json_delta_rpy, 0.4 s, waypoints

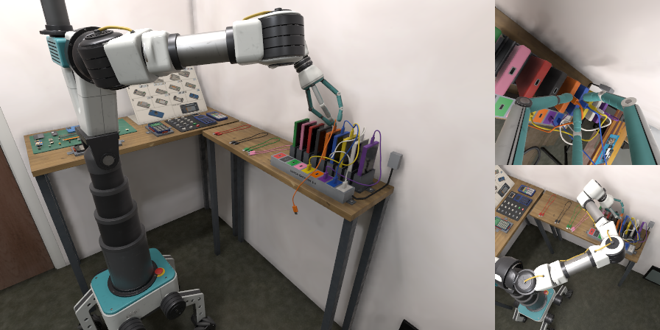R 654 -427 1041, 21 -54 -81, -2 -83 55, 23, tips 0 -17 200, 15 9 199, -16 9 200. Base. Camera -181 -922 1358, 58 66 -47, 75 -66 0

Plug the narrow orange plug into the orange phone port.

{"arm": {"position": {"x": -0.2, "y": -0.2, "z": -0.6}, "rotation": {"roll": 0.1, "pitch": 0.2, "yaw": 0.0}, "grip": 0.12, "thumb": {"thumb_x": 0.0, "thumb_y": -0.2, "thumb_z": 0.1}, "index": {"index_x": -1.0, "index_y": -1.0, "index_z": 0.0}, "middle": {"middle_x": -0.2, "middle_y": 0.9, "middle_z": 0.0}}, "base": {"forward": -0.2, "left": -0.1, "turn_left": 0.0}}
